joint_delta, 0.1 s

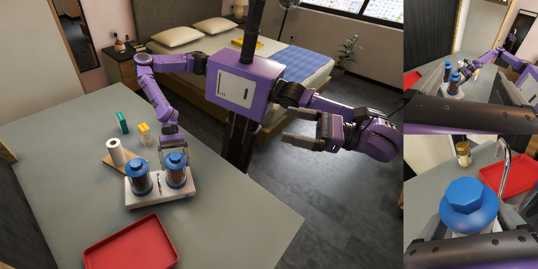R joints 99 42 73 110 49 29 32, 576 0 175, 55 64 -54, 78 -63 4, 85. L joints 151 88 53 96 17 -85 145, 460 313 475, 22 -97 -7, -97 -23 8, 94. Torso joints 832. Base. Camera 949 352 834, -61 -39 -69, -57 82 4

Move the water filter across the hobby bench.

R440453574558257688636490 L503509502505496497505500 T501 B500500500
